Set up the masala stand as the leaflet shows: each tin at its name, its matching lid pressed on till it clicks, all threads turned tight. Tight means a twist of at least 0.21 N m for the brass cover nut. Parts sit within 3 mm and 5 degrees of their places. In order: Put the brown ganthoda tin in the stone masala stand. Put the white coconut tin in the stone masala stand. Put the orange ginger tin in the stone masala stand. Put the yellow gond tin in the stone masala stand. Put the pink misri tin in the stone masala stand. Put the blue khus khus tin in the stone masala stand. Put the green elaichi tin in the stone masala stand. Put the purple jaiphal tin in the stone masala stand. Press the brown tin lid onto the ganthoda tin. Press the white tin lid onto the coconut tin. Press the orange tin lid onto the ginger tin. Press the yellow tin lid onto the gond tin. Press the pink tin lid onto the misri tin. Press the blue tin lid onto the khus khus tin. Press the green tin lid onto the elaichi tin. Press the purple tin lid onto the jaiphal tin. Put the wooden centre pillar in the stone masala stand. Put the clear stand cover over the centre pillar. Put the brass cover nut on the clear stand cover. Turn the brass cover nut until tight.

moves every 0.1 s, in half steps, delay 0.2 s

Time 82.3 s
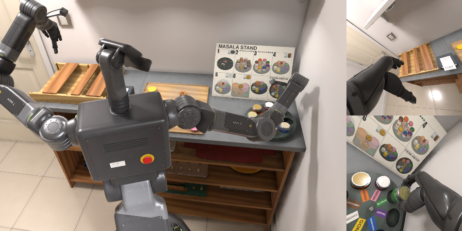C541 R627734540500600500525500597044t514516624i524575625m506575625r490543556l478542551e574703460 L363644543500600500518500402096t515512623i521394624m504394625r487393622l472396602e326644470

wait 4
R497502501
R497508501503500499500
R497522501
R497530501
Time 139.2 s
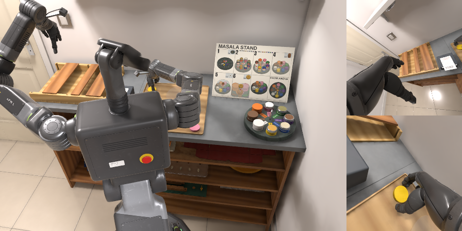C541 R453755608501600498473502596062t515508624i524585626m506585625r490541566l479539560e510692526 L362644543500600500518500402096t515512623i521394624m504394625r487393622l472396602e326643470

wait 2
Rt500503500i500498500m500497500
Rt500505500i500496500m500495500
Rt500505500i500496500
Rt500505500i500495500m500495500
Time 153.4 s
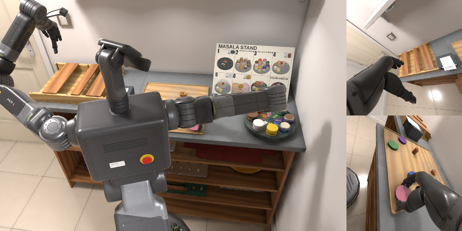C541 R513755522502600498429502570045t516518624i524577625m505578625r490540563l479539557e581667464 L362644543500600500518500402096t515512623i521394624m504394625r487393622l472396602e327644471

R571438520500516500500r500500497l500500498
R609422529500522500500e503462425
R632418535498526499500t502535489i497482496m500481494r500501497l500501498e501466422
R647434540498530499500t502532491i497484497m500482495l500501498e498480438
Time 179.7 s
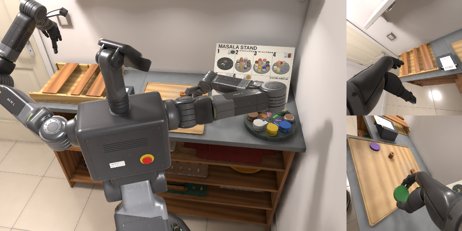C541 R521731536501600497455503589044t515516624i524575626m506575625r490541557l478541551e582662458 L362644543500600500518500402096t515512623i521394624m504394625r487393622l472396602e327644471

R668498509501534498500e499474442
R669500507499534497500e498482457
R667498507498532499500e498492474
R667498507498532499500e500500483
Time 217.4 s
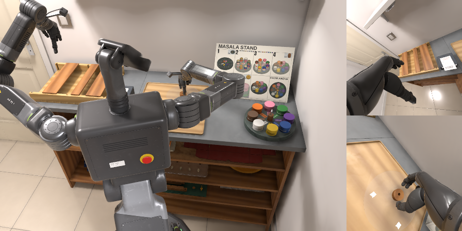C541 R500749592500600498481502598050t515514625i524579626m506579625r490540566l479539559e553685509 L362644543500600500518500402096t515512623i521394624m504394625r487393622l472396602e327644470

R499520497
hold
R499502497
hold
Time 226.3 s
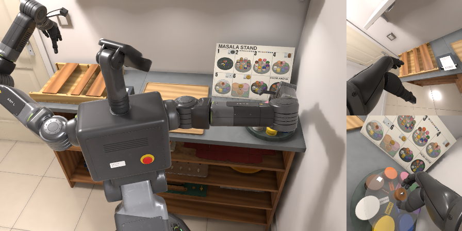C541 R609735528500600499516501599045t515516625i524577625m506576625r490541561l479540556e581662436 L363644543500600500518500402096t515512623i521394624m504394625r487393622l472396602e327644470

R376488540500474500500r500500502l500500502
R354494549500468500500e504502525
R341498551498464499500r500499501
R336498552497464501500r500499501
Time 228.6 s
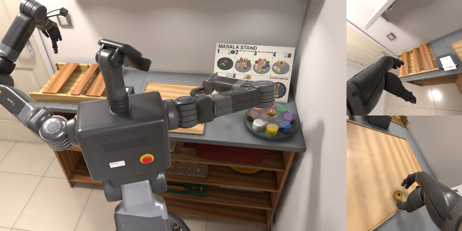C541 R518748556501600498449503586046t515516625i524578625m506577625r490540566l479539560e577673479 L362644543500600500518500402096t515512623i521394624m504394625r487393622l472396602e327643470

hold
R498502499
R498508499
R499522497
R499530497
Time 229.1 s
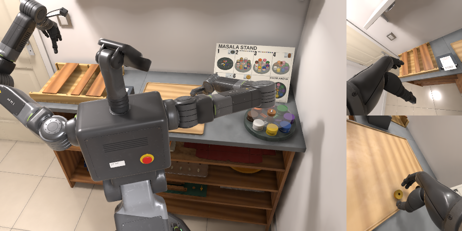C541 R519748556501600498449503586046t515516625i524578625m506577625r490540566l479539560e577674479 L362644543500600500518500402096t515512623i521394624m504394625r487393622l472396602e327643471

R499528497
R498518499
hold
hold
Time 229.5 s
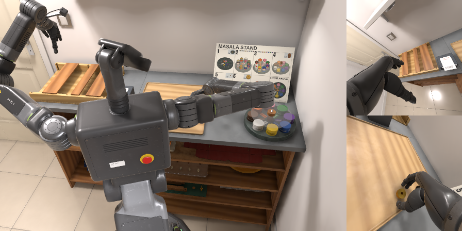C541 R519754556501600498449503586046t515516625i524578625m506577625r490540566l479539560e576675480 L362644543500600500518500402096t515512623i521394624m504394625r487393622l472396602e327643471

hold
Rt500503500i500497500m500497500
Rt500509500i500491500m500491500
Rt500512500i500488500m500488500
Rt500509500m500492500
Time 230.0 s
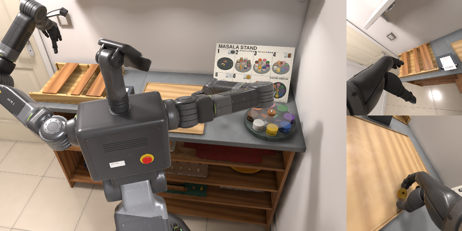C541 R519754556501600498449503586039t515519625i524574626m506574625r490540566l479539560e576675481 L362644543500600500518500402096t515512623i521394624m504394625r487393622l472396602e327643471

Rt501511497i499495498m500495498r500500499l500500499
Rt502523492i499490496m500490495r500500497l500500497
R501498498t504534485i498484494m499484492l501500497
R506492496t504535484i498482494m499482492r500500497
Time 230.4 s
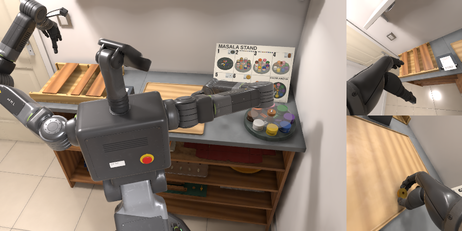C541 R519754556501600498449503586025t515527624i524567625m506567625r490540565l479539559e576675481 L362644543500600500518500402096t515512623i521394624m504394625r487393622l472396602e327643471

R517482493500498500500t503535484i497481494m499481492r500500497l501501497
R548458485500492500500t503535484i497480494m500480492
R581434473500486500500t503534485i497481494m500481492r500500497l500500498
R617408460500480500500t503531486i498482494m500482492r500501497l500500498
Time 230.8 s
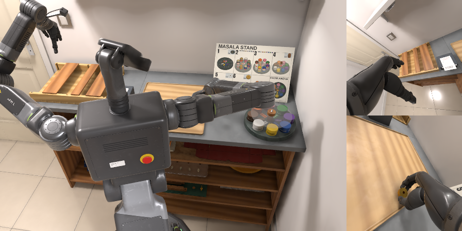C541 R522752555501600498447503585022t516530624i524566625m506567625r490540561l479540555e577673478 L362644543500600500518500402096t515512623i521394624m504394625r487393622l472396602e327643470

R641394451500476500500t502529488i498485495m499484493l500500498e526456395
R655394448500474500500t502526490i498486496m499485494r500501498l500501498e518470398
R658410446499474502500t502524491i497488496m499486494
R658438446499472502500t502522492m500487495r499501499l500501499
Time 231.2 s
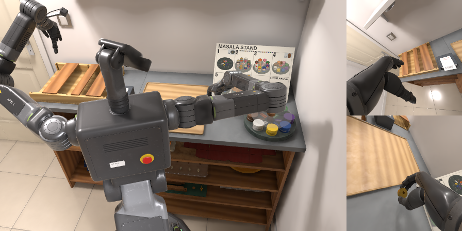C541 R547734547502600498436503577022t515529624i525566625m506567625r490541558l479540552e582665459 L363644543500600500518500402096t515512623i521394624m504394625r487393622l472396602e327644471

R658466446498472499500t502521493i498489497r499501499l500501499
R659484449498472499500
R657494448498474499500r500501499
R645500453500476500500m499488496
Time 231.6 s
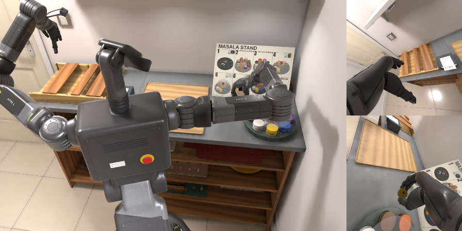C541 R574726538502600499425502566023t515529624i524566625m506567625r490542556l478541551e583664451 L363644543500600500518500402096t515512623i521394624m504394625r487393622l472396602e327644471

R629504456498478499500
R600510467498482499500t502523492m500488495r500501500
R574514475499486497500
R543512485499492497500
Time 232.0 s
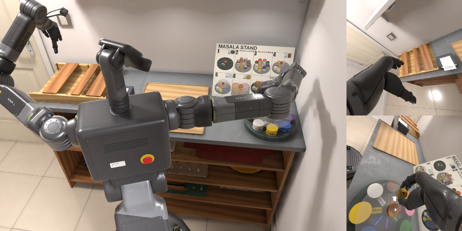C541 R601726530501600499416501554023t515528624i524566625m506566625r490543556l478541551e582665455 L363644543500600500518500402096t515512623i521394624m504394625r487393622l472396602e327644470

R522506493
R505502498498498499500
hold
hold
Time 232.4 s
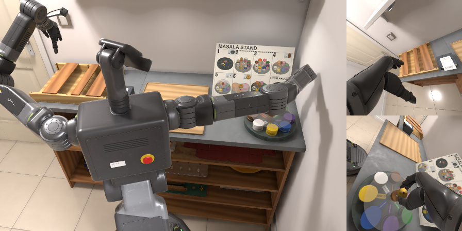C541 R609728527502600499413502550023t515528624i524566625m507566625r490543556l478542551e582667463 L363644543500600500518500402096t515512623i521394624m504394625r487393622l472396602e326644470

hold
hold
R498496499
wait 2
R499500497502500501500
R499502497503500503500
R499506496
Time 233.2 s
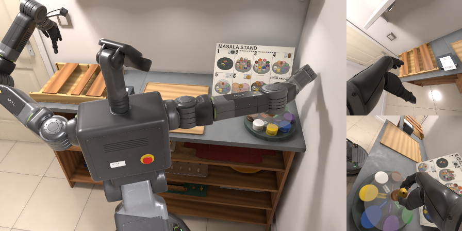C541 R609729527502600499413502549023t515528624i524566625m507566625r490543556l478542551e581667464 L363644543500600500518500402096t515512623i521394624m504394625r487393622l472396602e326644470

R499506497
R498508499
R498510499
R498510499
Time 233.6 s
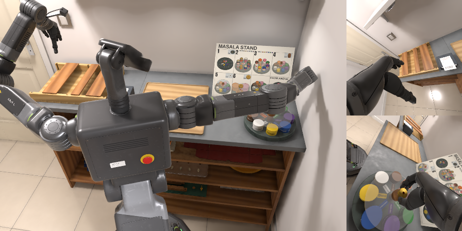C541 R609730527500600500413500549023t515528624i524566625m507566625r490543556l478542551e581667464 L363644543500600500518500402096t515512623i521394624m504394625r487393622l472396602e326644470

R498508499
R498506499t503524492i498488496m499487495
R498504499
hold
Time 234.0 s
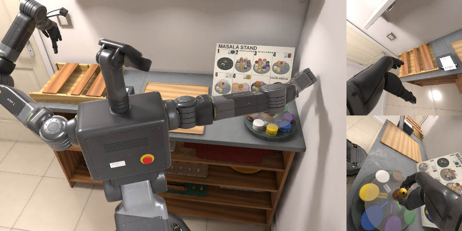C541 R609733527500600500413500549023t515528624i524566625m507566625r490543556l478542551e581668465 L362644543500600500518500402096t515512623i521394624m504394625r487393622l472396602e326644470

R498498499500500500500
hold
hold
R498498499500524500500
R499498497500550500500
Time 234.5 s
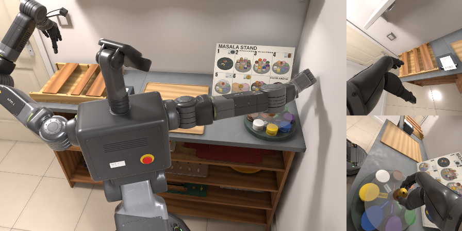C541 R609733527500600500413500549022t515529624i524566625m506566625r490543556l478542551e581668465 L363644543500600500518500402096t515512623i521394624m504394625r487393622l472396602e326644470

R499498497500582500500e510480398
R499500497500602500500
R499500497500612500500m499487494
R499500497501612498500
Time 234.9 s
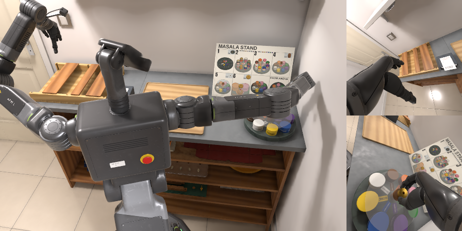C541 R609733527500600499436501577022t515529624i524566625m506566625r490543556l478542551e582665455 L362644543500600500518500402096t515512623i521394624m504394625r487393622l472396602e327644470

R498498499501596498500
R498498499503576499500t503525491i498487496m500486495e488428485
R498498499502562501500
R500498500500558500500e485428525
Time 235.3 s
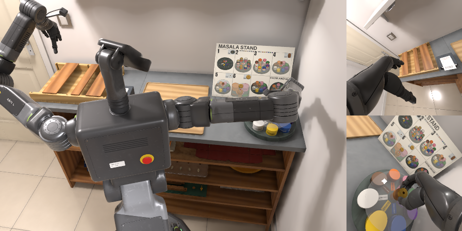C541 R609733527500600499503501600022t516529624i524566625m506566625r490543556l478542551e581653439 L362644542500600500518500402096t515512623i521394624m504394625r487393622l472396602e327643470

R498498499501552498500e485434533
R498498499501544498500e485442537
R500498500501536498500
R500498500500534500500
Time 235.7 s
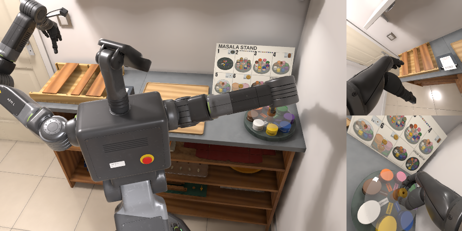C541 R609733527501600500534500594022t516529624i524566625m506566625r490543556l478542551e579643443 L362644543500600500518500402096t515512623i521394624m504394625r487393622l472396602e327644471

R498500499499534502500t501525491m499487494e483462545
R497500501499534502500
R497500501500534500500
R498500499500554500500
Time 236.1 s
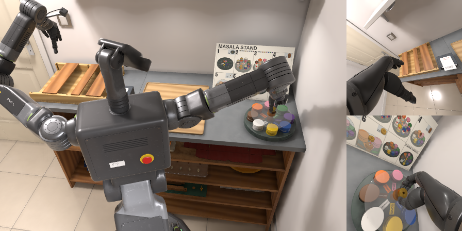C541 R609733527500600499556501583022t515529624i524565625m506566625r490543556l478542551e575633452 L362644543500600500518500402096t515512623i521394624m504394625r487393622l472396602e327644471

R500500500500584500500
R499498502501606498500
R499498502501616498500
R501498503500620500500
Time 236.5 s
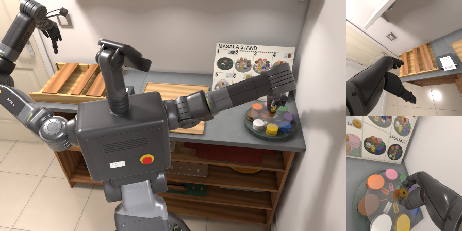C541 R609733527500600500587500549022t515528624i524565625m506566625r490543556l478542551e578639451 L363644542500600500518500402096t515512623i521394624m504394625r487393622l472396602e327644471

R501500503500622500500
R500498500498620499500
R500498500498620499500
R500500500497612501500t505525492i498490497m500488495
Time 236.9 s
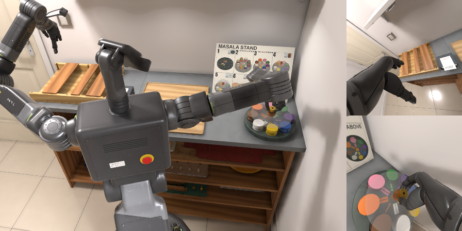C541 R609733528500600501599500483022t513528624i524564625m506566624r490543556l478542551e580649458 L362644543500600500518500402096t515512623i521394624m504394625r487393622l472396602e327644471

R499500497499598502500
R499498497499568502500
hold
R496500499497510501500
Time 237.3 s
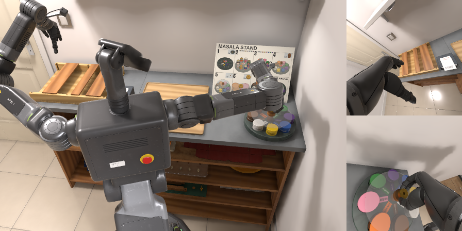C541 R609733528500600500565500424022t513528624i523564625m506566625r490543556l478542551e580668470 L363644543500600500518500402096t515512623i521394624m504394625r487393622l472396602e327644471

hold
Rt506524492
Rt504517495i499493498m500492497
R496498499502496501500t501505499i500498499m500498499
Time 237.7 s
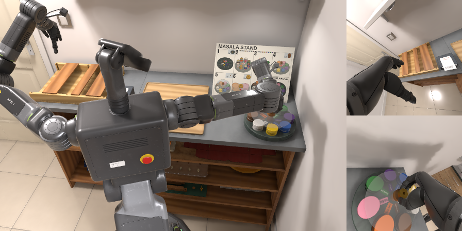C541 R609733528500600500558500419022t514528624i523565625m506566625r490543556l478542551e579673473 L362644543500600500518500402096t515512623i521394624m504394625r487393622l472396602e327644471

R496496499502492501500t499499500i500501500m500501500
R496496499500490500500t499498500i500501500m500501500
R496496499500484500500t499498500i500501500m500502500
R496496499500468500500t499498500i500502500m500502500
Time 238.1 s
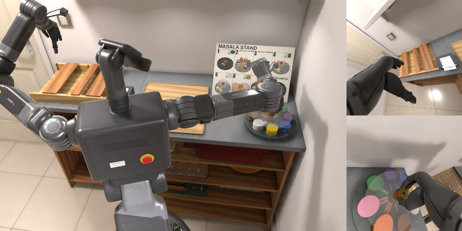C541 R609733528500600500561500421026t514526624i524567625m506568625r490543556l478542551e579671472 L363644543500600500518500402096t515512623i521394624m504394625r487393622l472396602e327644471

R497496497500444500500t500494500i500505500m500505500r500499502l500499501
R499496497500412500500t501495500i500505500m500504500r500498503l500499503
R499496497500386500500t501497500r500497504e502394439
R499496497500374500500r500499506l501499506
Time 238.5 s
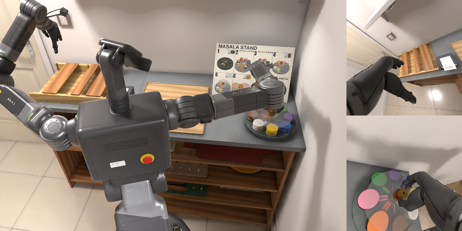C541 R609733528500600500579500439034t514522624i524570625m506571625r490542557l478541552e580666469 L363644543500600500518500402096t515512623i521394624m504394625r487393622l472396602e327644470

R497496497500368500500r500499505
R499496497502368501500r500500504
R499496497502376501500l500500502
R498494499502408501500r500500502
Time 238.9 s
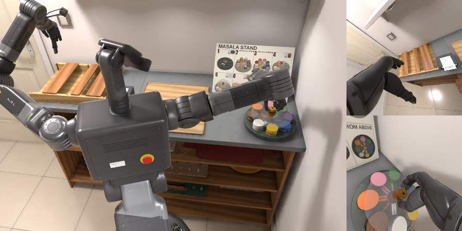C541 R609733527500600499596500528038t514520624i524573625m506573625r490540564l479540558e579642454 L362644543500600500518500402096t515512623i521394624m504394625r487393622l472396602e326644470

R500494500502442501500
R499496502502464501500
R499498502500468500500
R498498499500468500500
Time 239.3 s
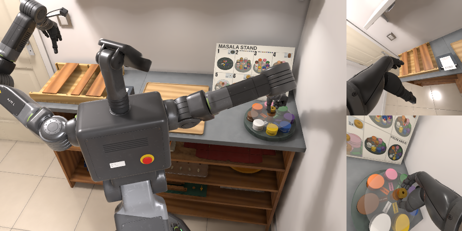C541 R609733527500600500574500567038t514520624i524573625m506573625r490540566l478540559e577637450 L363644542500600500518500402096t515512623i521394624m504394625r487393622l472396602e327643471

R498496499500468500500
R498496499500470500500
R499496502500470500500e499496504
R502496501501468498500
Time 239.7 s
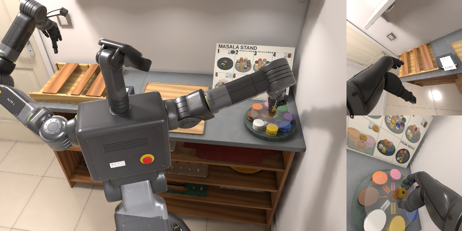C541 R609733527500600499557501582038t514520624i524573625m506573625r490540566l478540559e575633452 L363644543500600500518500402096t515512623i521394624m504394625r487393622l472396602e327644470

R502498501503464499500
R499500497500460500500
R496500499500458500500
R496498501500458500500
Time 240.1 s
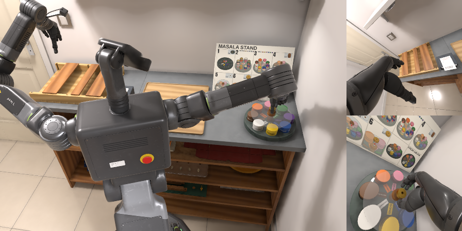C541 R609733527500600500537500593038t514520624i524573625m506573625r490540566l478540559e578641444 L363644543500600500518500402096t515512623i521394624m504394625r487393622l472396602e326643470

R496496501500460500500
R497496501498456499500
R497498501498438499500
R497498501500420500500
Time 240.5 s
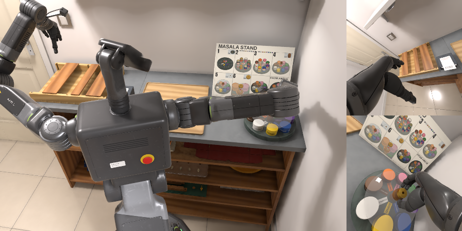C541 R609733527500600500515500599038t514520624i524573625m506573625r490540566l478540559e580650439 L363644542500600500518500402096t515512623i521394624m504394625r487393622l472396602e326643470

R499498502502402501500
R499498502501388498500
R499498504501382498500
R497496503500394500500
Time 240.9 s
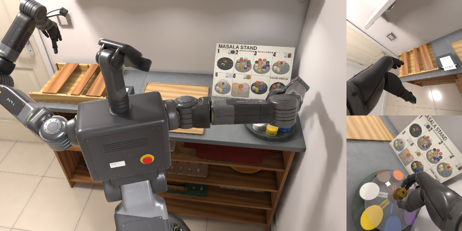C541 R609733527500600500453500588038t514520624i524573625m506573625r490540566l478540559e583665446 L363644542500600500518500402096t515512623i521394624m504394625r487393622l472396602e326643470

R495496502500418500500
R496498501498454499500
hold
R499498496498498499500
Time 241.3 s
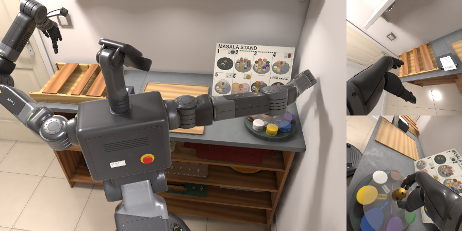C541 R609733528500600501413499550038t514520624i524573625m506573625r490540566l478540559e581668465 L363644543500600500518500402096t515512623i521394624m504394625r487393622l472396602e326644470

hold
Rt501501500i500499500m501499500
Rt501505500i500494500m501496500
Ri500496500
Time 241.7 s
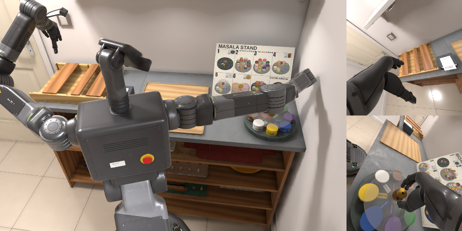C541 R609733527500600500413500549037t515520624i524573625m506573625r490540566l478540559e581668465 L363644543500600500518500402096t515512623i521394624m504394625r487393622l472396602e326644470

Rt500504500i500496500m500496500
Rt500504500i500496500m500496500
Rm500496500
Rt500501500i500501500m500496500
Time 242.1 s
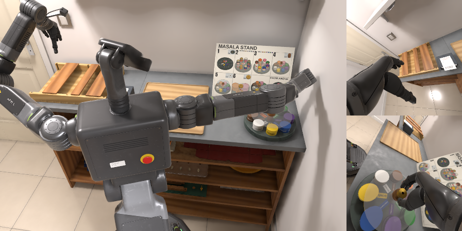C541 R609733528500600500413500549027t515525624i524568625m507568625r490540566l478540559e581668465 L363644543500600500518500402096t515512623i521394624m504394625r487393622l472396602e326643470

Rt501511497i499495498m499496498r500500499
Rt502525491i498487496m499490495r500500497l500500498
Rt502528490i498486496m499489495l501500497
R498496499500502500500t502522493i498487497m500491497r500500497
R496496499500518500500r500500497l501501498
R499498497500542500500t502520494i499488497r500500497l500500498
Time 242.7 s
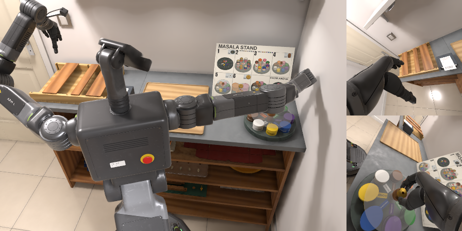C541 R609733528500600500413500549022t515529623i524567625m506565624r490540564l479540558e581668465 L363644543500600500518500402096t515512623i521394624m504394625r487393622l472396602e326643470

R499498496500574500500t502518494i499489497m500493497r500500497l500500498
R499498496500598500500t503516495i499490497r500500497l500500498
R498498495501610498500t503517495l500501498
R498498495501612498500t504519494i498489497m500492497r500501498l500501498
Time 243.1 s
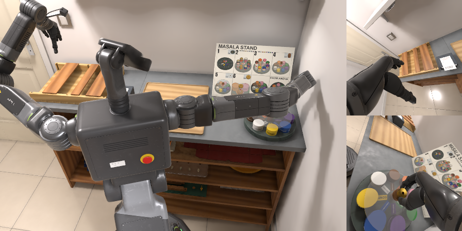C541 R609733527500600500433500575022t514528624i524566625m506565624r490540560l479540554e583666451 L362644543500600500518500402096t515512623i521394624m504394625r487393622l472396602e326643470

R497498497501598498500t504521494i498488497m500491497l500501498
R499498497500580500500r500501499
R498498499500566500500r499501499l500501499
R498498499500560500500t504519494
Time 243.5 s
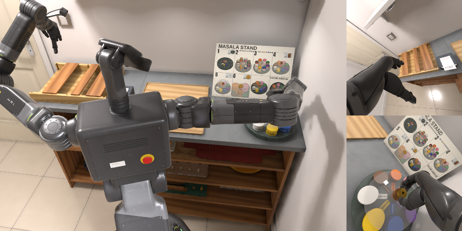C541 R609733527500600500489500599022t514529624i524567625m507566624r490541558l478541552e582659439 L363644542500600500518500402096t515512623i521394624m504394625r487393622l472396602e326643470

R498498499501554498500t504517495m499491497r500501499
R498498499500548500500i498489497m499492497r500502499
R496498499500542500500t503516495e481436549
R496500499500540500500m500494498e485458537
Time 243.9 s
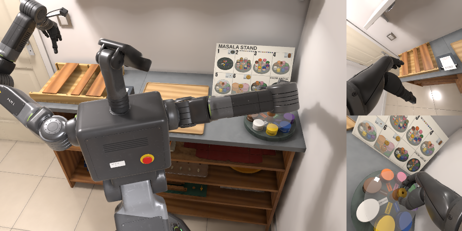C541 R609733527500600500529500596022t515529624i524567625m507565625r490542557l478542551e579645441 L363644543500600500518500402096t515512623i521394624m504394625r487393622l472396602e326643470

R496500499500540500500t503515496i498490497
R496500499499540502500e504510495
R496500501499554502500
R496500501500578500500
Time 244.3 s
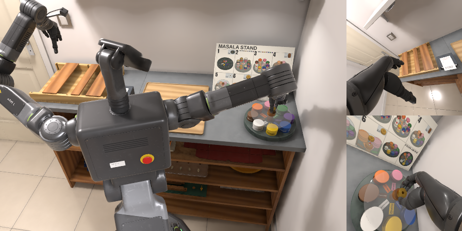C541 R609733527500600500554500584022t515529624i524567625m506565625r490543556l478542551e576636448 L363644543500600500518500402096t515512623i521394624m504394625r487393622l472396602e327644471

R497500501500598500500
R497500501500610500500
R497500503500616500500
R497500503498620499500
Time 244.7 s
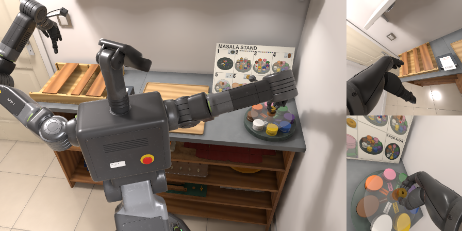C541 R609733527500600500589500545023t515528624i524566625m506565625r490543556l478542551e579644450 L363644542500600500518500402096t515512623i521394624m504394625r487393622l472396602e327644470

R497500503498622499500t504517495
R499500502497622501500
R499500502499616502500
R497500501499600502500
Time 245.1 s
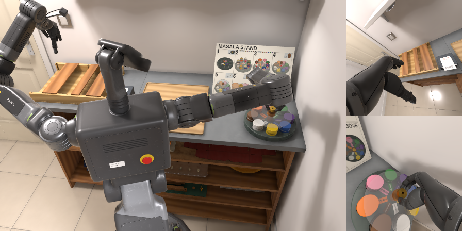C541 R609733527501600501595500469023t514528624i524566625m506565625r490543556l478542551e581659463 L362644542500600500518500402096t515512623i521394624m504394625r487393622l472396602e327644471

R497500501499578502500
R497500501497544501500
hold
R498498499500504500500
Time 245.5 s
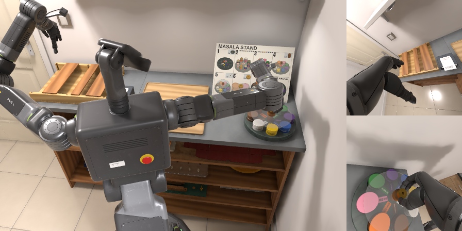C541 R609733527500600500564500423023t514528624i524566625m506565625r490543556l478542551e580669471 L362644543500600500518500402096t515512623i521394624m504394625r487393622l472396602e327644471

hold
hold
R500500500499496502500t505515496i498492498m500495498
R500500500499492502500t502506498i499497499m500498499
